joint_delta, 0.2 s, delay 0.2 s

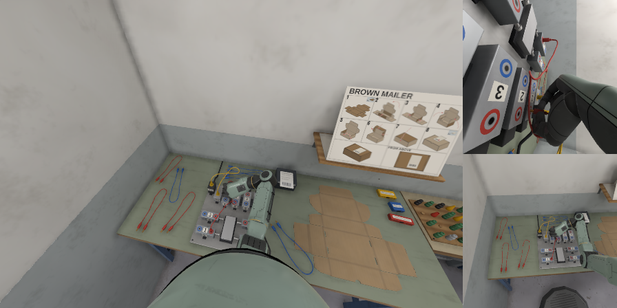R joints 12 22 70 61 -102 -157, 620 95 78, 53 56 -63, -71 71 4, 0, tips 20 43 129, 24 67 133, 8 54 75, -14 52 67. Torso joints 771. Base. Head 7 46. Camera 110 10 893, 69 8 -72, 11 -99 0

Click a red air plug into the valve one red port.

R503499500498498498500t505527483i506474480m500500500r500500500 B500500500
